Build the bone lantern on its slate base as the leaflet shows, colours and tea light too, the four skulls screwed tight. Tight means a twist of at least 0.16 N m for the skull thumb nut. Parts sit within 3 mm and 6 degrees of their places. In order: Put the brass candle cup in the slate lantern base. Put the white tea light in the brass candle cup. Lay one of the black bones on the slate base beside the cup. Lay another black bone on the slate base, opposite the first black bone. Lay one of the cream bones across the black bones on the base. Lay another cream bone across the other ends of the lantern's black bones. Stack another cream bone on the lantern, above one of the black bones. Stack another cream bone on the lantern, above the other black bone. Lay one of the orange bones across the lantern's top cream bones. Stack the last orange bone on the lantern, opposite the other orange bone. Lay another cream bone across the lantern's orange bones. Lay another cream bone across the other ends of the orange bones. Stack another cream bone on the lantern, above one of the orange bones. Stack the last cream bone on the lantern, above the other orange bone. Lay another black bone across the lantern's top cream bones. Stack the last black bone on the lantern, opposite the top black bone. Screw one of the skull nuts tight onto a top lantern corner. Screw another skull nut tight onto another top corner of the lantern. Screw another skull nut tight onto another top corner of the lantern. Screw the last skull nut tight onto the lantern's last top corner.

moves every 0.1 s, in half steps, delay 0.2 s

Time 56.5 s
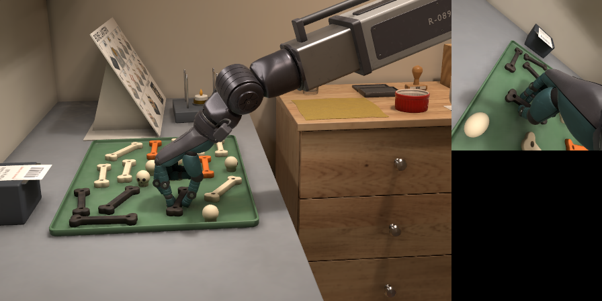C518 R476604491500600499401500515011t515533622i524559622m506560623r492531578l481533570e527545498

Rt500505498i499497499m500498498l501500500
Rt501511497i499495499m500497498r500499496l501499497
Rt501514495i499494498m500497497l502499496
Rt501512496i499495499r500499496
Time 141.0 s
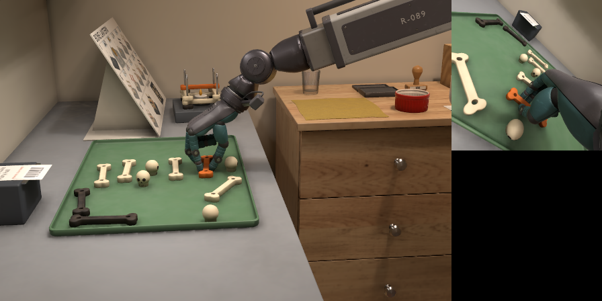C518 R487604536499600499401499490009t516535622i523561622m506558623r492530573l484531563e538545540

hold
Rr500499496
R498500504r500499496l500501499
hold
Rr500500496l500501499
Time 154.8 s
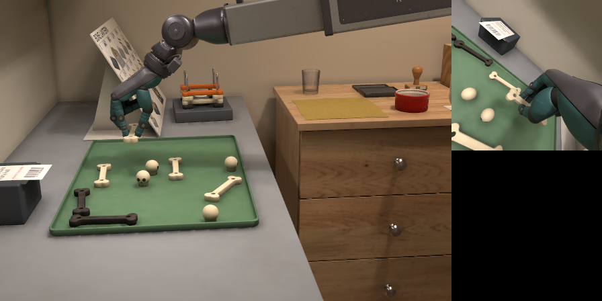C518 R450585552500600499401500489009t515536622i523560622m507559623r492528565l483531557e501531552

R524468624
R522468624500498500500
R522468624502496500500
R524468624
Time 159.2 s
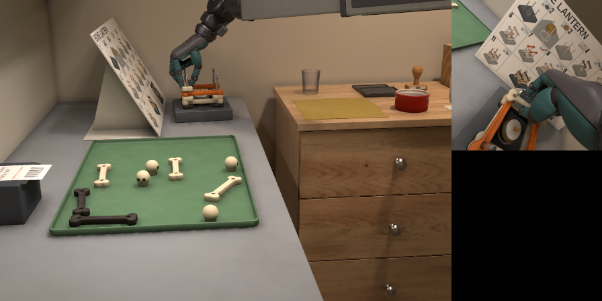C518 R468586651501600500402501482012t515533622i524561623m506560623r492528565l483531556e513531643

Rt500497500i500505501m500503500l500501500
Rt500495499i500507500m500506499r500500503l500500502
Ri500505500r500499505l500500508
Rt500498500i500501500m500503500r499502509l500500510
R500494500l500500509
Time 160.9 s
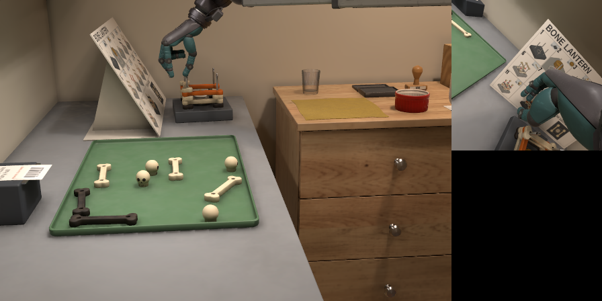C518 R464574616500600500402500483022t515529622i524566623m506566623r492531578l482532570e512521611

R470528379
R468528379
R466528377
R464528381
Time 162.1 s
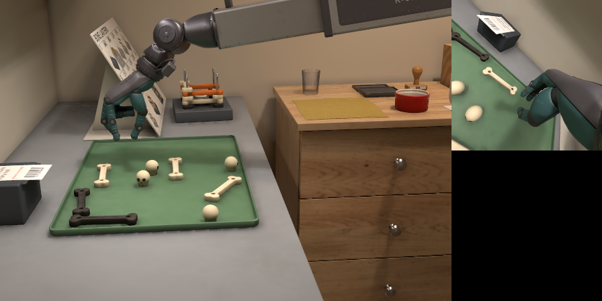C518 R441592542500600501401500484022t515529622i524566623m506566623r492531578l482532570e490537544

R465516433
R477510456
R488506478
hold
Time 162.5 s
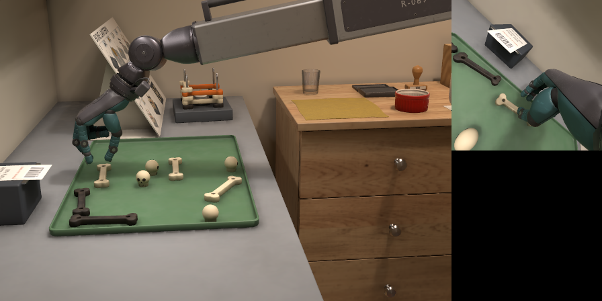C518 R431596523500600500401500484022t515529622i524566623m506566623r492531578l482532570e483540531

hold
hold
hold
hold
R500498504
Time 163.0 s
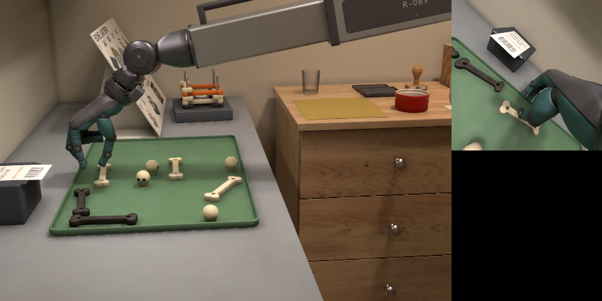C518 R431596523499600500401499484022t515529622i524566623m506566623r492532578l482532570e482540531

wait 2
R502502504
R512510508
R520520514500500498500
R518524514
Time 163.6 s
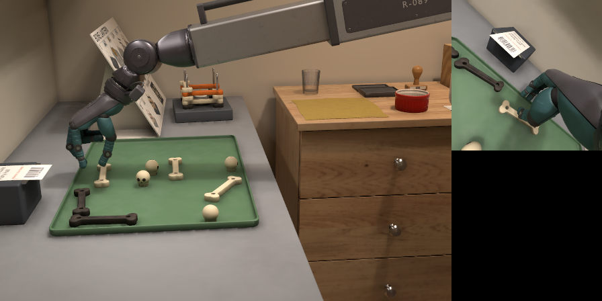C518 R431597523499600500401499484022t515529622i524566623m506566623r492532578l482532570e483541531

R512526510
R506526506
R502522502
R500512502
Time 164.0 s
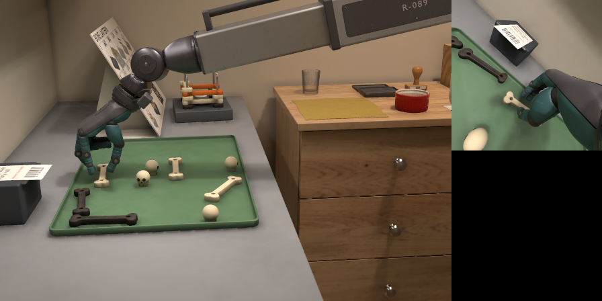C518 R435602525500600500401500484022t515529622i524566623m506566623r492532578l482532570e486546533

R500504502
hold
Rt500504500i500495500m500496500
Rt500506500i500494499m500494500
Ri500494499
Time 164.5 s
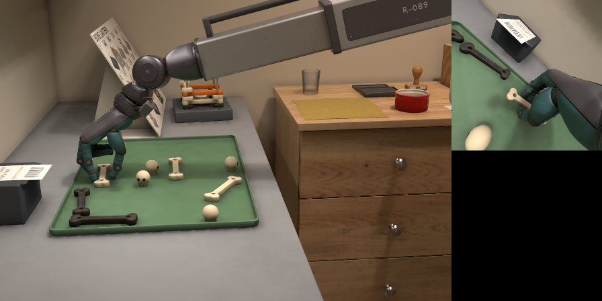C518 R435604525500600500401500484021t515529622i524565623m506565623r492531578l482532570e486547533

Rt500506499i500496499m500494499
Rt500505500m500494500
Rt500501500m500497500
Ri499500500m500500499
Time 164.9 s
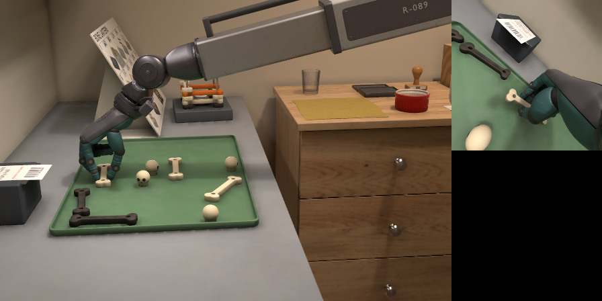C518 R435604525500600500401500484011t514533623i524559622m506559623r492531578l482532570e486547533

Rt501506498i499503501m500497498
Rt501511496i499500500m500495497r500499496l501500498
Rt502513495i499498499m499493497l502499496
Rt501511496r500499496
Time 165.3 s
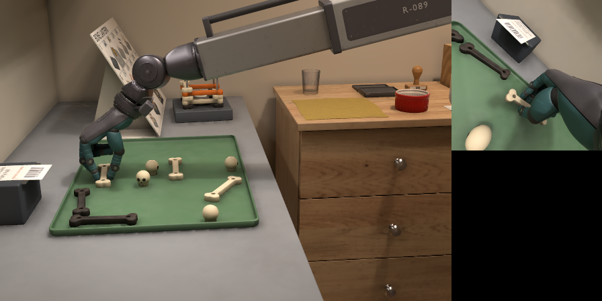C518 R435604525500600500401500484011t515534623i523561622m507559623r492531578l482532570e486547533

Rm499492497r500499496l502499496
Rr500499496l501499496
Rr500499496l501499496
Rr500499496l501499496
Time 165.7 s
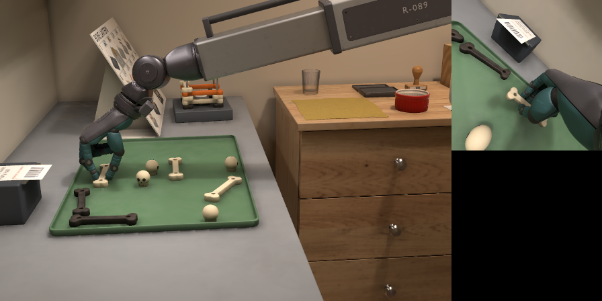C518 R435604525500600500401500484009t515536622i523561622m506559623r492530573l483531564e486547533

R500484504r500499496l501500496
R502458508
R510444526500498500500t500510497r500499496
R523446552t499510497r500499496l500500498
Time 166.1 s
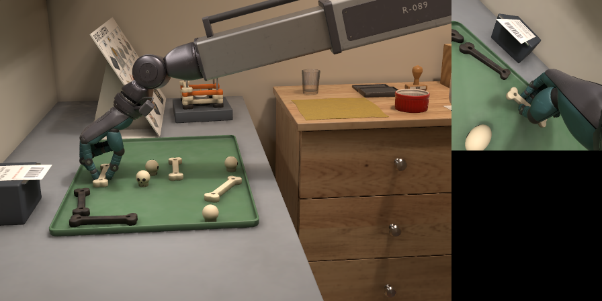C518 R435602525500600500401500484009t516536622i523561622m506559623r492529569l484530560e486544533

R533454579
R544460605500498500500
R548464619r500500497l500501500
R550462623500498500500
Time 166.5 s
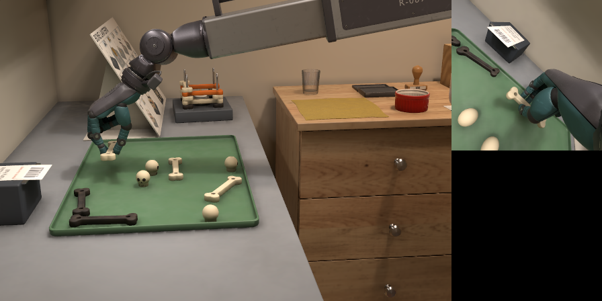C518 R440591538500600500401500483009t515536622i523561622m506559623r492528566l484530557e493535547

R552462625
R550464623500498498500
R550464625
R550464625502498500500
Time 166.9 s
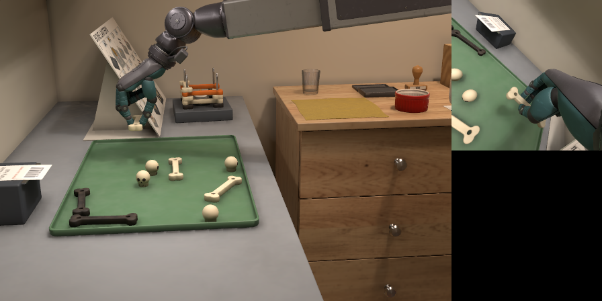C518 R451583564499600500402499482009t515536622i523561622m506559623r492528565l483531557e503528569

R550464623502498500500
R552462623
R550464621500498498500
R550464623t498509496i500497500r499501498
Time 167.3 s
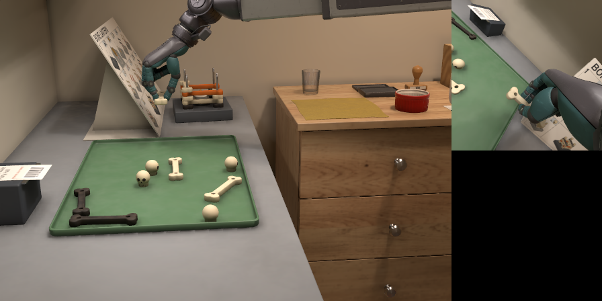C518 R462575590499600500402499480009t515536622i523561622m506559623r492528564l483531557e512521591

R550472625500498498500
R552482625502498498500
R552492629502498500500
R552498627500498500500
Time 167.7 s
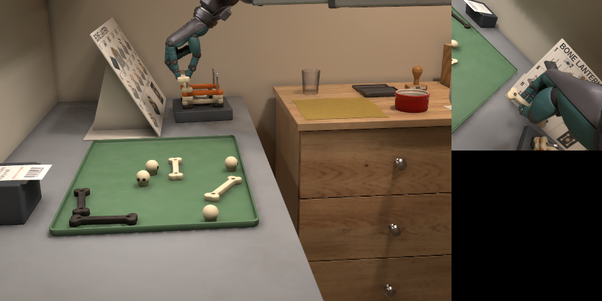C518 R475568619500600500402500478009t514535622i523561622m506559623r492529564l483531557e521516614

R550502623500498498500
R546506615502498498500
R538510593502498500500
R529510570
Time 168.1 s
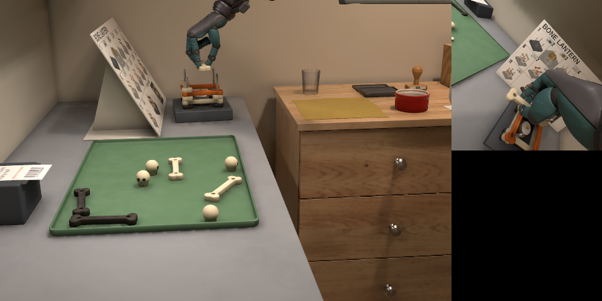C518 R485569645500600500403500477009t514535622i523560622m506559623r492529564l483531556e529516637

R517506544
R506502520
hold
hold
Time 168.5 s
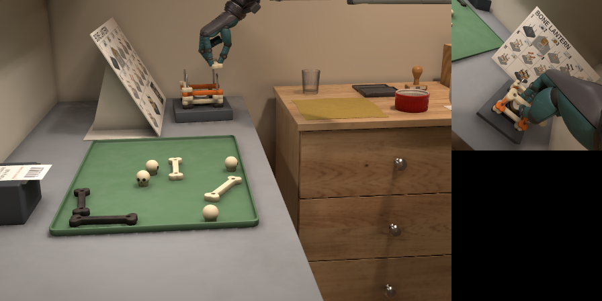C518 R490570656500600500403500476009t514535622i523560622m506559623r492529564l483531557e532518647

hold
hold
R498500498
hold
R498502498
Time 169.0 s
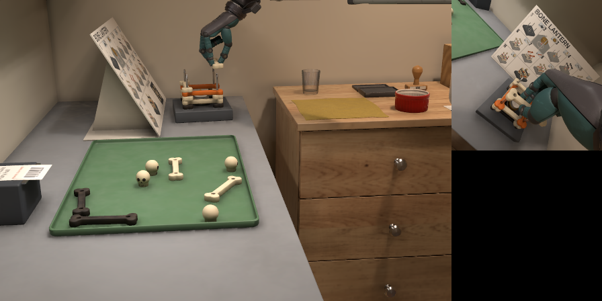C518 R489570655500600500403500476009t514535622i523560622m506559623r492529564l483531557e532518647

hold
hold
hold
R500508498500504500500
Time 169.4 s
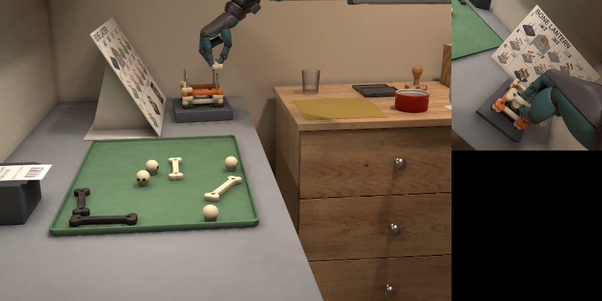C518 R489570655500600500403500476009t514535622i523560622m506559623r492529564l483531557e532518646

R500514498500510500500
R500516498
R500514498
R500512500
R500510500
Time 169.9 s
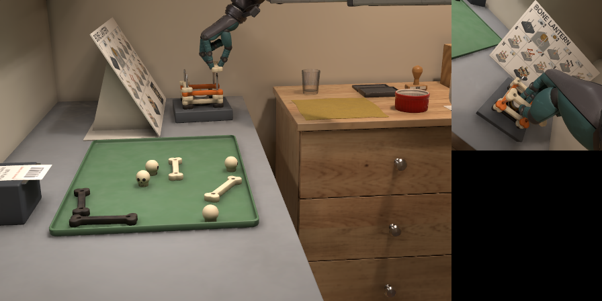C518 R489573655500600500402500481009t514535622i523560622m506559623r492529564l483531556e532521645

R500506500
hold
Rt500509497
hold
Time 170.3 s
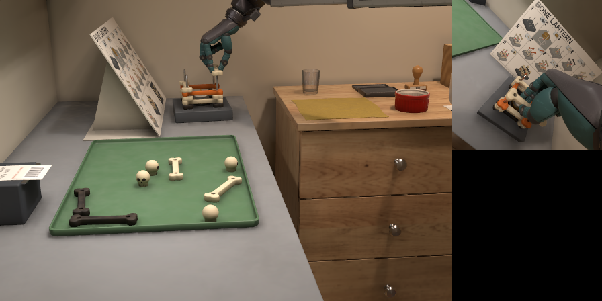C518 R490575654500600500402500480009t514535622i523560622m506559623r492529564l483531557e533522645

R500504500
R500522500
R498542502t500507498m500494498r500500499
R498550502t500502499i500499500m500498499l501500500
R500548500t500499500i500501500m500501500r499500500l499500500
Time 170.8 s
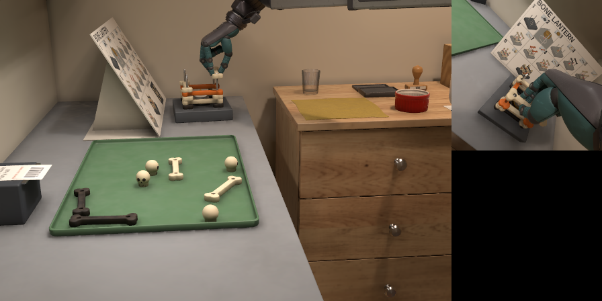C518 R489579655500600500402500480009t514535622i523560622m506559623r492529564l483531557e532526645

R500528500r499500500l499500500
Ri500502500m500501500r499500500l500500501
Rt500499500m500501500r501500500l501500500
Rt500497500i500503501m500503500r501500500
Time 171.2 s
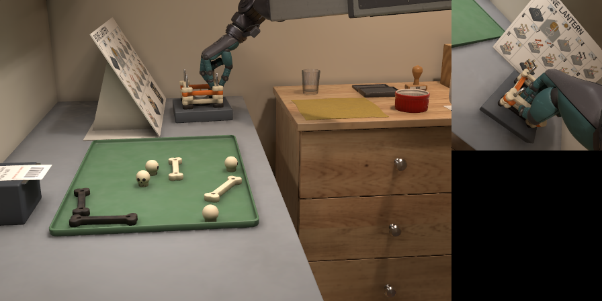C518 R490586655500600500402500480012t514534622i523562623m506560623r491529564l482531556e532531645

Rt500495500i500504501m500506500r500500503l500500502
Rr500499505l501499506
Rt501498500r499502509l500500510
R500494500l500501510
R500472500r500501504
